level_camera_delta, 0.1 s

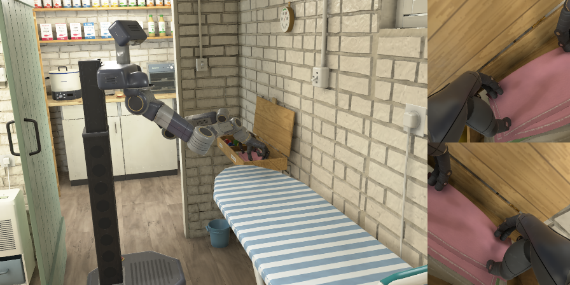R 201 626 1937, 10 99 7, 95 -11 29, 46, tips 15 16 124, 24 77 125, 7 77 125, -10 40 66, -22 39 59. L 169 626 2111, 11 99 -1, -98 10 -19, 46, tips 15 -16 124, 23 -77 126, 6 -77 125, -10 -40 66, -21 -39 60. Base. Camera 651, -1 26 96, 100 3 0

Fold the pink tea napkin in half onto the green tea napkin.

R498500501500500500500t500500500i500500500m499500500r500500500l500500500 L500500500500501499499t500500500i500500500m500500500r500500500l500500500 B500500500
